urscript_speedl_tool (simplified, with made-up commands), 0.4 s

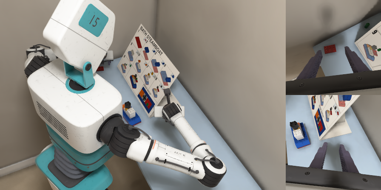R 136 1282 1061, -2 76 64, 100 0 3, 37. L -199 1354 1463, -6 84 54, 100 1 10, 70. Base. Camera 1433, 2 74 67, 100 -2 0

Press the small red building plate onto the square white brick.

right: speedl(in_tool([0.000, 0.000, 0.000, 0.00, 0.00, 0.00]), a=5)
right: rq_move(182)
left: speedl(in_tool([-0.010, -0.034, 0.036, 0.07, 0.02, -0.11]), a=5)
left: rq_move(116)
set_base([0.000, 0.000, 0.000])
